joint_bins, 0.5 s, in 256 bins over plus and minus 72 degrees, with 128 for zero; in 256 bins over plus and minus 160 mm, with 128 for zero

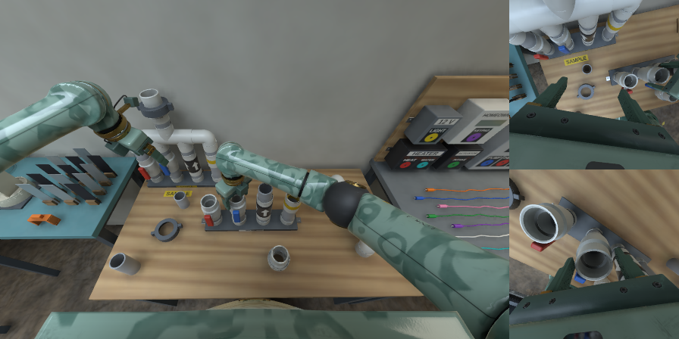R joints 58 -5 -73 64 85 -108 52, 446 63 904, 0 1 -100, 73 -68 -1, 73. L joints 67 60 -62 104 105 -99 45, 494 310 1068, 24 -12 -96, -43 -90 1, 94. Torso joints 424. Base. Head 0 50. Camera 116 0 1457, 64 0 -77, 0 -100 0

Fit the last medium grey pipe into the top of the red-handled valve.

134 130 130 138 140 115 140 173 120 136 127 135 124 134 128 163 128 128 128 128 128 128
